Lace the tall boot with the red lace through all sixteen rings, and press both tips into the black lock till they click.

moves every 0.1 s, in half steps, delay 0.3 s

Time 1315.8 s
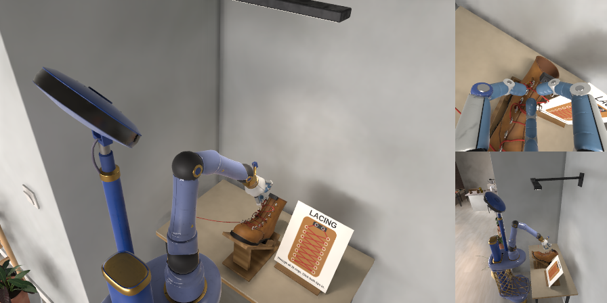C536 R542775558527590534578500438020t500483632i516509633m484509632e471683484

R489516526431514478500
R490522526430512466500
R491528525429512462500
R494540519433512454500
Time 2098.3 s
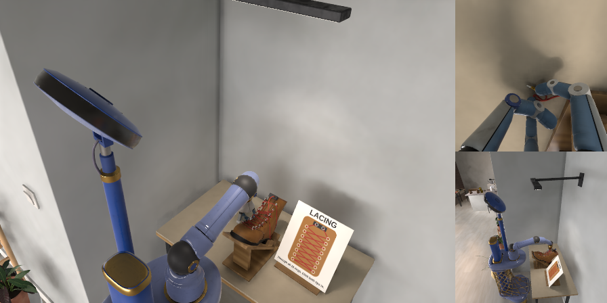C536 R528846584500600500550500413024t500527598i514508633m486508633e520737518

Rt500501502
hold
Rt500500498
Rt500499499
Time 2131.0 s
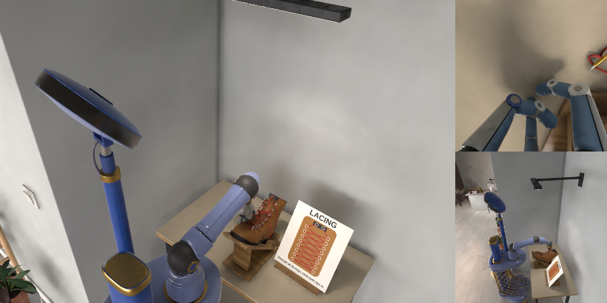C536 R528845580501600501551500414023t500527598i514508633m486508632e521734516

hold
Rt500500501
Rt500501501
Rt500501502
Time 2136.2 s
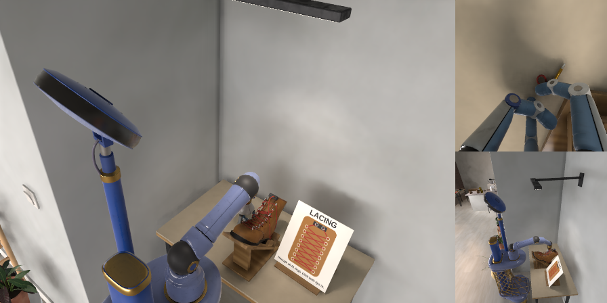C536 R528845580501600501551500414023t500526598i514508633m486508632e521734516

hold
Rt500501502
hold
Rt500499498
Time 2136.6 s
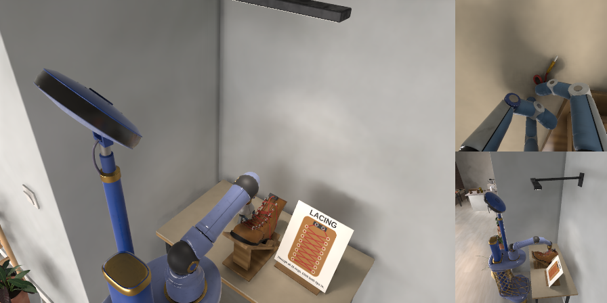C536 R528845580501600501551500414023t500527599i514508633m486508632e521734516

Rt500499499
Rt500499499
Rt500500499
Rt500500499
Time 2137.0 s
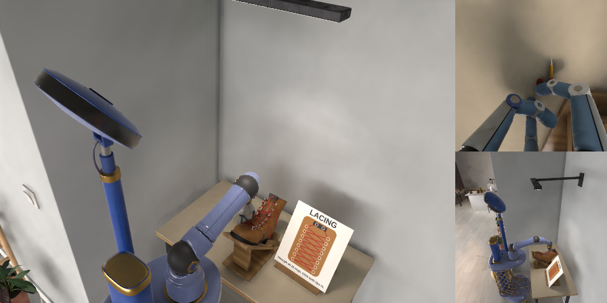C536 R528845580501600501551500414023t500527598i514508633m486508632e521734516

Rt500501500
Rt500500501
Rt500500502
Rt500500502
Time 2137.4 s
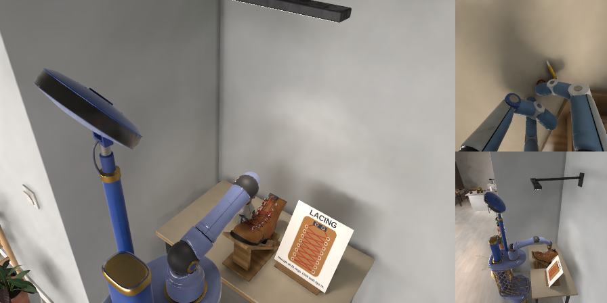C536 R528845580501600501551500414023t500527598i514508633m486508632e521734516

hold
Rt500500498
Rt500499498
hold
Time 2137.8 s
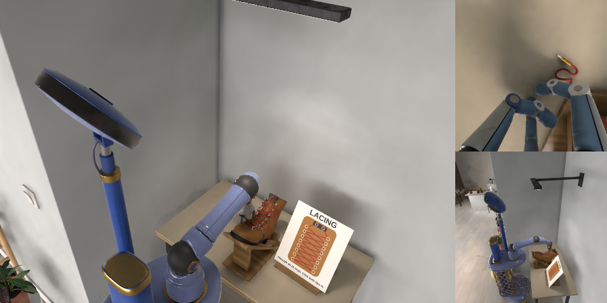C536 R528845580501600501551500414023t500527600i514508633m486508632e521734516

Rt500500499
hold
Rt500501500
Rt500500501
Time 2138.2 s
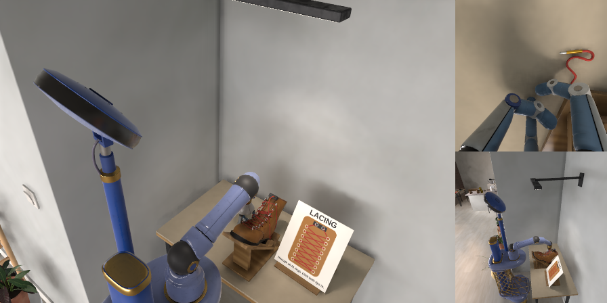C536 R528845580501600501551500414023t500527598i514508633m486508632e521734516

Rt500500502
Rt500500502
hold
Rt500500498
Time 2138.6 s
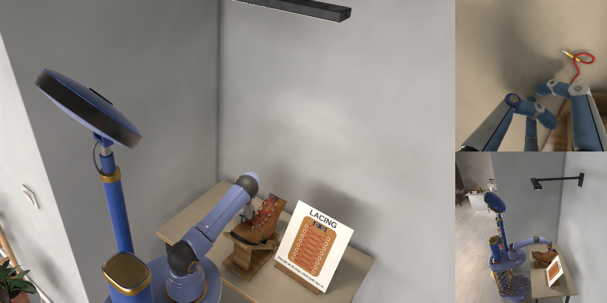C536 R528845580501600501551500414023t500527598i514508633m486508632e521734516

Rt500499498
hold
hold
hold
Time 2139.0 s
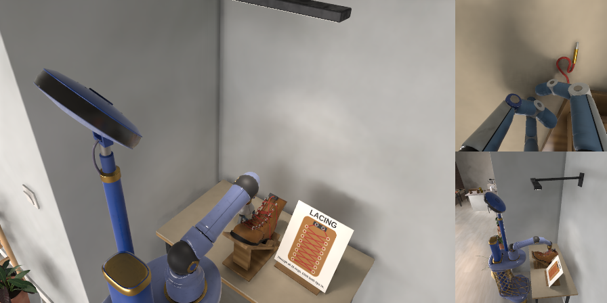C536 R528845580501600501551500414023t500527598i514508633m486508632e521734516

Rt500501500
Rt500501501
hold
Rt500501502
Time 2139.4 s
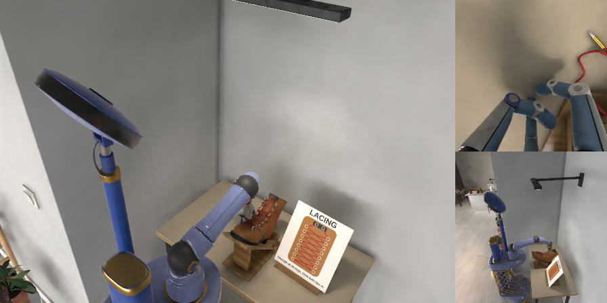C536 R528845580501600501551500414023t500526598i514508633m486508632e521734516

hold
Rt500499498
Rt500499499
Rt500499499
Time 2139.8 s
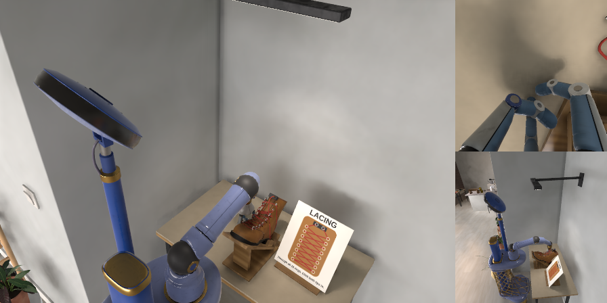C536 R528845580501600501551500414024t500528600i514508633m486508632e521734516

Rt500500499
Rt500500499
Rt500501500
Rt500500501
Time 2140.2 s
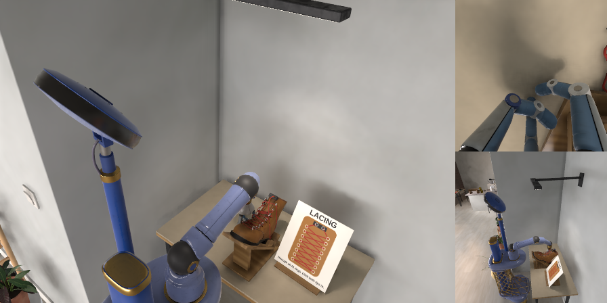C536 R528845580501600501551500414023t500527598i514508633m486508632e521734516

Rt500500502
Rt500500502
hold
Rt500500498
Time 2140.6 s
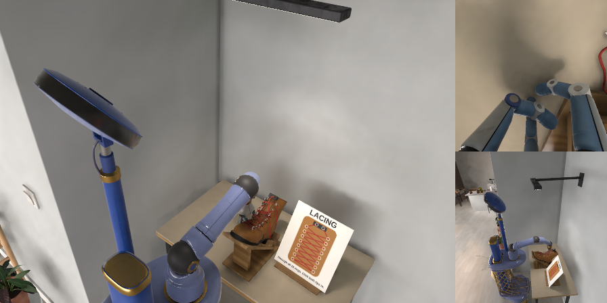C536 R528845580501600501551500414023t500527598i514508633m486508632e521734516

Rt500499498
hold
hold
hold
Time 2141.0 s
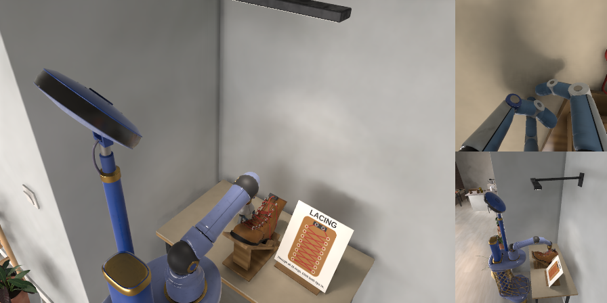C536 R528845580501600501551500414023t500527598i514508633m486508632e521734516

Rt500501500
Rt500501501
hold
Rt500501502
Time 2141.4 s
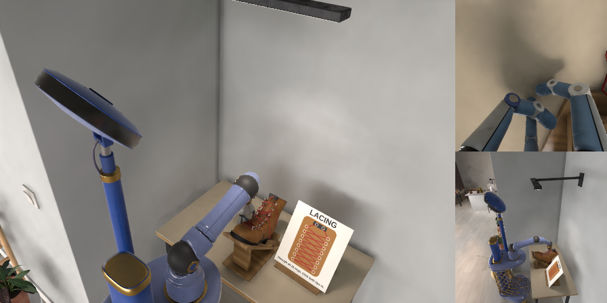C536 R528845580501600501551500414023t500526598i514508633m486508632e521734516

hold
Rt500499498
Rt500499499
Rt500499499
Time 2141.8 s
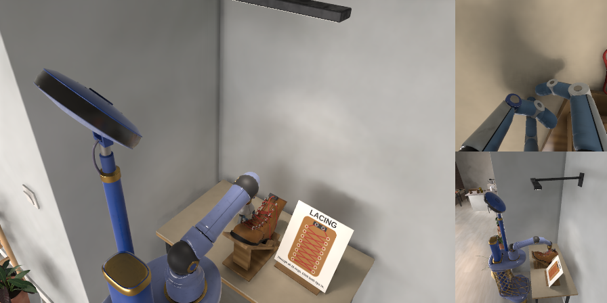C536 R528845580501600501551500414024t500528600i514508633m486508632e521734516

Rt500500499
Rt500500499
Rt500501500
Rt500500501
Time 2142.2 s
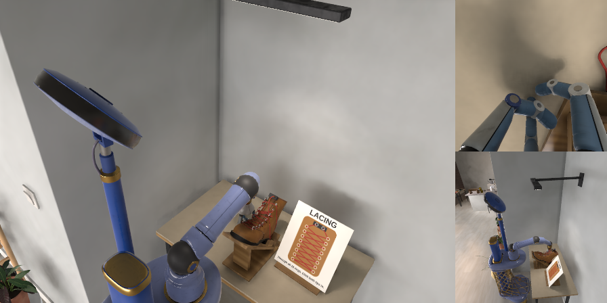C536 R528845580501600501551500414023t500527598i514508633m486508632e521734516

Rt500500502
Rt500500502
hold
Rt500500498
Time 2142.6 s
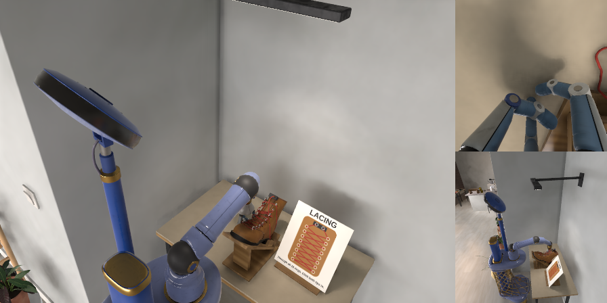C536 R528845580501600501551500414023t500527599i514508633m486508632e521734516

Rt500499498
hold
Rt500500499
hold
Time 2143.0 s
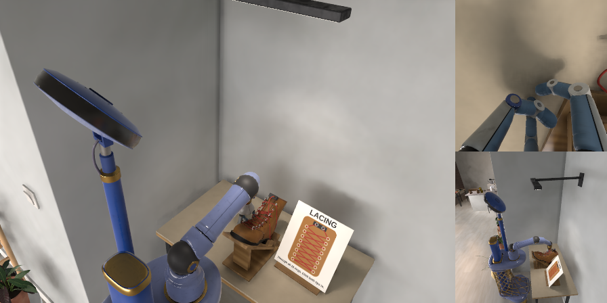C536 R528845580501600501551500414023t500527598i514508633m486508632e521734516

Rt500501500
Rt500500501
Rt500500502
Rt500500502
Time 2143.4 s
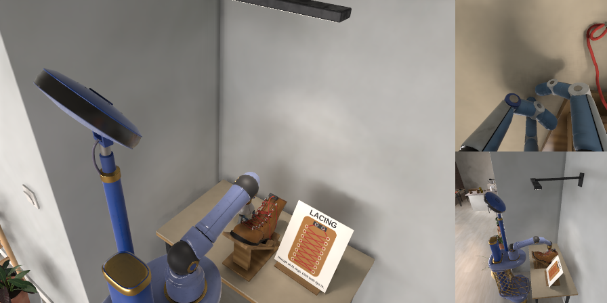C536 R528845580501600501551500414023t500527598i514508633m486508632e521734516

hold
Rt500500498
Rt500499498
hold
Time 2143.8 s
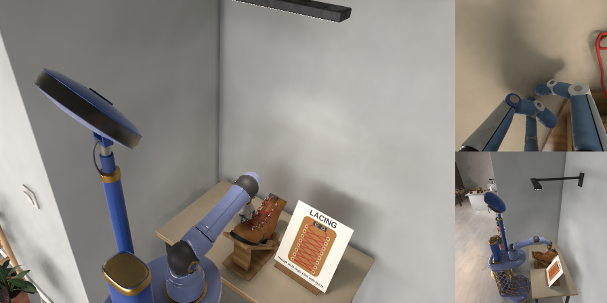C536 R528845580501600501551500414023t500527600i514508633m486508632e521734516

hold
hold
Rt500501500
Rt500501501
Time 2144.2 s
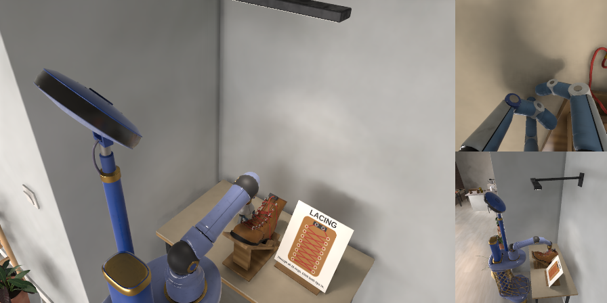C536 R528845580501600501551500414023t500526598i514508633m486508632e521734516

hold
Rt500501502
hold
Rt500499498
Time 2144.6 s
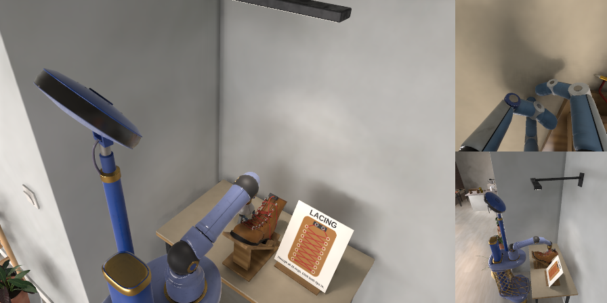C536 R528845580501600501551500414023t500527598i514508633m486508632e521734516

Rt500499499
Rt500499499
Rt500500499
Rt500500499
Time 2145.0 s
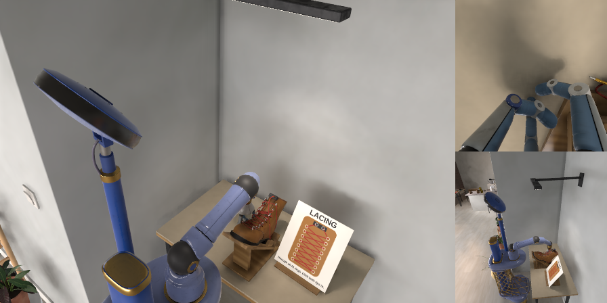C536 R528845580501600501551500414023t500527598i514508633m486508632e521734516

Rt500501500
Rt500500501
Rt500500502
Rt500500502
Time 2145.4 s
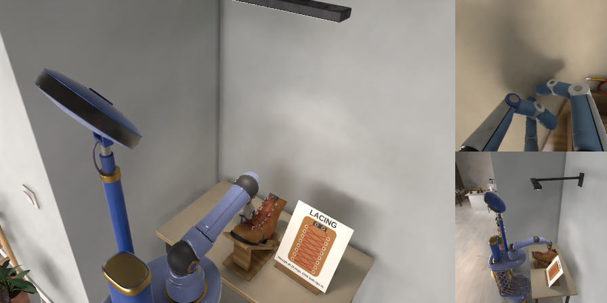C536 R528845580501600501551500414023t500527598i514508633m486508632e521734516

hold
Rt500500498
Rt500499498
hold
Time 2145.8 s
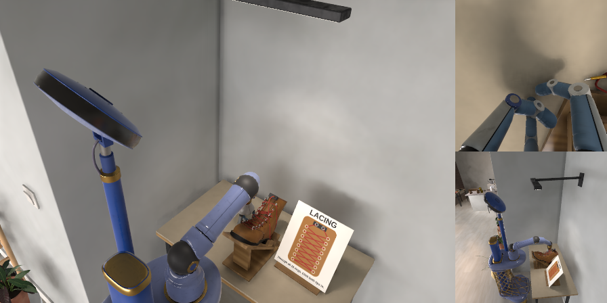C536 R528845580501600501551500414023t500527600i514508633m486508632e521734516

hold
hold
Rt500501500
Rt500501501
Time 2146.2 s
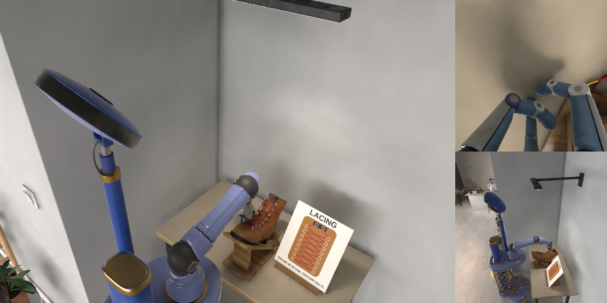C536 R528845580501600501551500414023t500526598i514508633m486508632e521734516

hold
Rt500501502
hold
Rt500499498
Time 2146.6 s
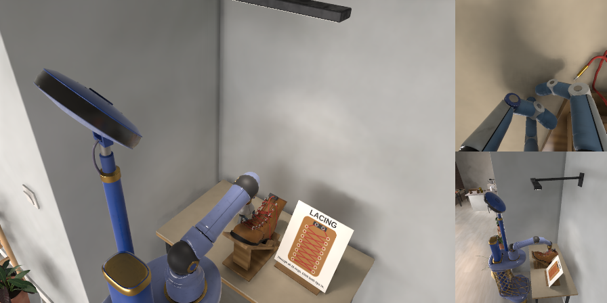C536 R528845580501600501551500414023t500527599i514508633m486508632e521734516

Rt500499499
Rt500499499
Rt500500499
Rt500500499
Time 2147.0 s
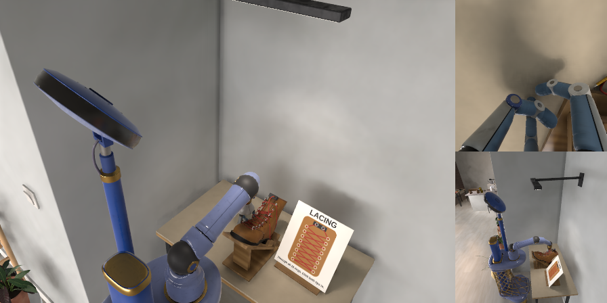C536 R528845580501600501551500414023t500527598i514508633m486508632e521734516

Rt500501500
Rt500500501
Rt500500502
Rt500500502
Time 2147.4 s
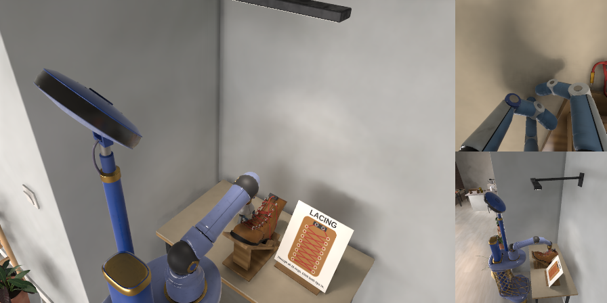C536 R528845580501600501551500414023t500527597i514508633m486508632e521734516

hold
Rt500500498
Rt500499498
hold
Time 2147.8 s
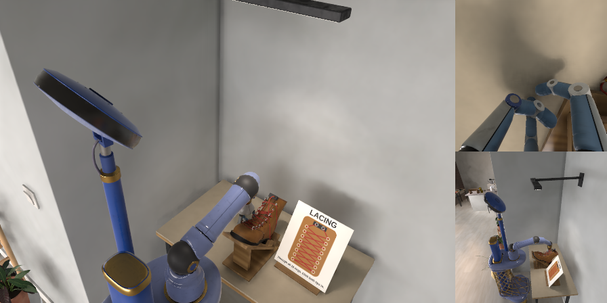C536 R528845580501600501551500414023t500527600i514508633m486508632e521734516

Rt500500499
hold
Rt500501500
Rt500500501
